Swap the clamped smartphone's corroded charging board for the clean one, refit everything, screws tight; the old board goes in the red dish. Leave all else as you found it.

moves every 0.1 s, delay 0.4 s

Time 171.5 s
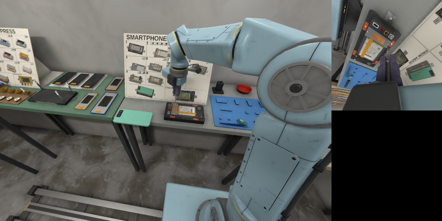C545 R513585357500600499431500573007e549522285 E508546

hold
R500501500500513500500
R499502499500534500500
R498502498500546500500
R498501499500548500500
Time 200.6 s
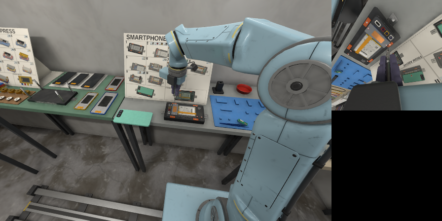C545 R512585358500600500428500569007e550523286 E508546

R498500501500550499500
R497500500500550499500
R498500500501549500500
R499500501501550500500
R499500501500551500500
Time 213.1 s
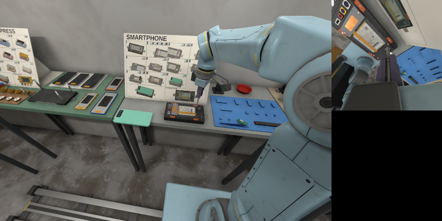C545 R536584354499600501573500568007e550520274 E508546

R500500502500548500500
R500501501500548500500
R501500501500548500500
R501500502500549500500
R501500502500549500500
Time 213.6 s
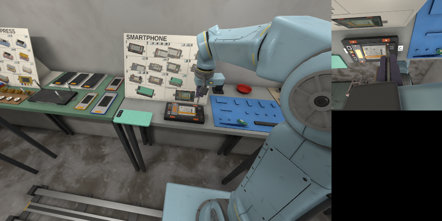C545 R536584354500600501599500483007e549520275 E508546

R501500501500550500500
R501500500500551500500
R502500500500550500500
R502500500500550500500
R501500499501550500500
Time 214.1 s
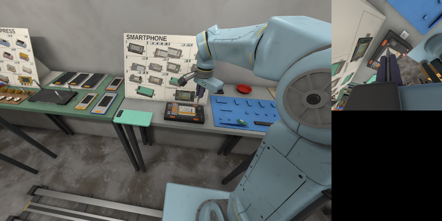C545 R536584355500600500546500411007e549520276 E508546

R501501499501544500500
R501502500500521500500
R500504501500498500500
R500504500500487500500
R500505500500480500500
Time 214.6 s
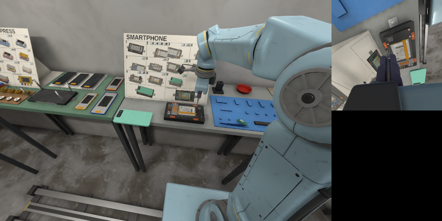C545 R537585355501600500462500407007e548520276 E508546

R499505501499467499500
R498505501499455499500
R499505500499450500500
R499505499500449500500
R499505499500449500500
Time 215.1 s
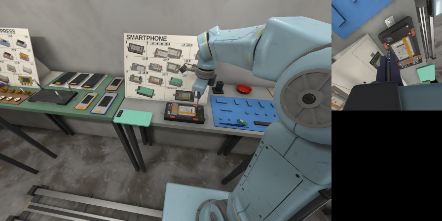C545 R537585355500600500466500406007e548520276 E508546

R499505500499450500500
R499505499499450499500
R499505498500449499500
R499505498500449500500
R500505499499449500500
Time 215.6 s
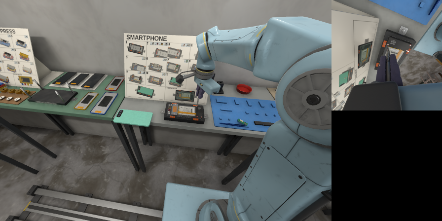C545 R536585355500600501547501412007e549520276 E508546

R500505499499448500500
R500505499499450500500
R501505498500451500500
R501505498500451500500
R501505499499452500500
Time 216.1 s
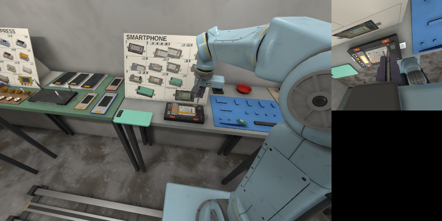C545 R536585354500600501600500496007e550520275 E508546

R501505500499451500500
R501505500499451500500e505500502
R501505499500452500500e505500501
R502505500500452501500
R502505501499452501500
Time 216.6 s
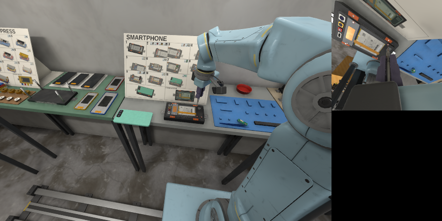C545 R536585354500600501571500570007e550520274 E508546

R502505501499451500500
R501505501500451500500
R501505501500450500500
R501501502499464500500
R500497501500484501500
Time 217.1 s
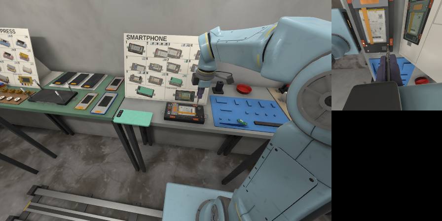C545 R537585354499600500480500598007e552520275 E508546

R500495500
hold
hold
hold
R500501499500520500500
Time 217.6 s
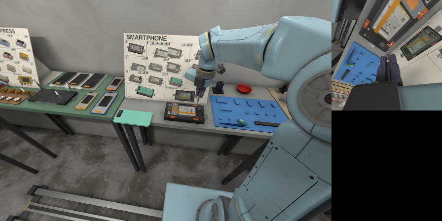C545 R537584354499600500428500570007e552520275 E508546

R499502499500540500500
R499502499500547500500
R499501500500547499500
R498500500500548499500
R498500500500548500500
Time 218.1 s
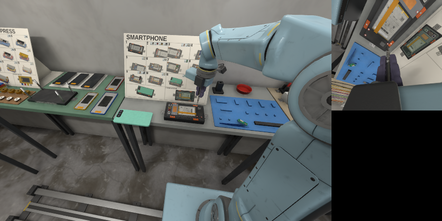C545 R537584354499600500437500578007e552520275 E508546

R499500500500547500500
R499500501500547500500
R499500501501548500500
R498500500501548499500
R499500501500547500500
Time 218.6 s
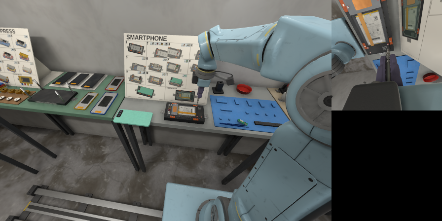C545 R536584353499600500531500595007e551520274 E508546

R499501502500548500500
R500501502500548500500
R499500501500547500500
R500500502500548500500
R501500502500549500500
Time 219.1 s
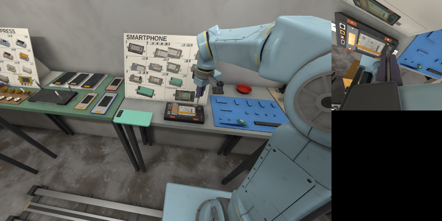C545 R536584354500600501594500534007e550520275 E508546

R501500502500550500500
R501500501500550500500
R501500501500550500500
R502500501500550500500
R501500500501550500500
